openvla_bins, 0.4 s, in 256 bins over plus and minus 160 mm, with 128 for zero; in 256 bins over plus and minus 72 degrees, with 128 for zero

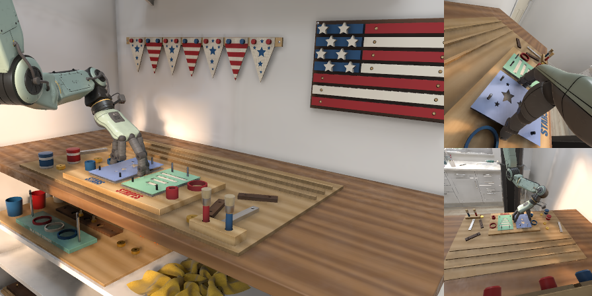R -270 50 1148, 0 96 26, 78 16 -61, 115, tips 20 -13 148, 31 124 150, 8 124 150, -13 50 73. Base. Camera 380, 2 -97 -24

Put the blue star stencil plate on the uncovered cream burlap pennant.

128 129 128 127 128 129 255 128 123 127 128 131 127 128 130 128 128 128 128 128 128 128
